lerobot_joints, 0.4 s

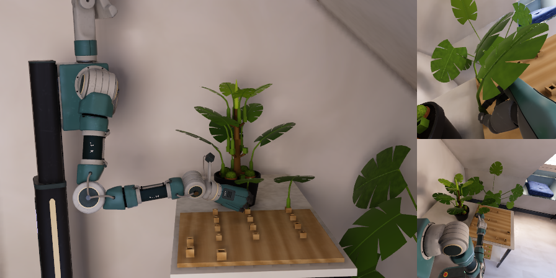R joints -13 11 15 107 35 -32 52, 518 -263 65, 65 59 -47, 65 -76 -4, 0, tips 15 36 124, 16 58 126, 7 44 67, -9 40 59, -21 39 54. Torso joints 737. Base. Camera -196 -1810 594, 35 92 -19, 93 -36 -2
{"j1.pos": -13.3, "j2.pos": 11.5, "j3.pos": 15.1, "j4.pos": 107.0, "j5.pos": 34.8, "j6.pos": -32.4, "j7.pos": 51.9, "grip.pos": 0, "thumb_x.pos": 14.9, "thumb_y.pos": 36.1, "thumb_z.pos": 124.2, "index_x.pos": 15.8, "index_y.pos": 57.7, "index_z.pos": 125.6, "middle_x.pos": 6.5, "middle_y.pos": 44.0, "middle_z.pos": 67.3, "ring_x.pos": -9.4, "ring_y.pos": 40.1, "ring_z.pos": 59.3, "little_x.pos": -20.9, "little_y.pos": 39.2, "little_z.pos": 53.9, "t1.pos": 737.2, "forward.pos": 0.0, "left.pos": 0.0, "turn_left.pos": 0.0}

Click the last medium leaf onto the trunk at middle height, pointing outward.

{"j1.pos": -13.3, "j2.pos": 12.7, "j3.pos": 15.0, "j4.pos": 108.9, "j5.pos": 34.3, "j6.pos": -34.2, "j7.pos": 54.1, "grip.pos": 0, "thumb_x.pos": 16.9, "thumb_y.pos": 52.9, "thumb_z.pos": 118.0, "index_x.pos": 18.8, "index_y.pos": 40.2, "index_z.pos": 118.8, "middle_x.pos": 6.5, "middle_y.pos": 44.1, "middle_z.pos": 63.4, "ring_x.pos": -10.4, "ring_y.pos": 41.3, "ring_z.pos": 56.4, "little_x.pos": -20.9, "little_y.pos": 40.2, "little_z.pos": 52.3, "t1.pos": 737.5, "forward.pos": 0.0, "left.pos": 0.0, "turn_left.pos": 0.0}
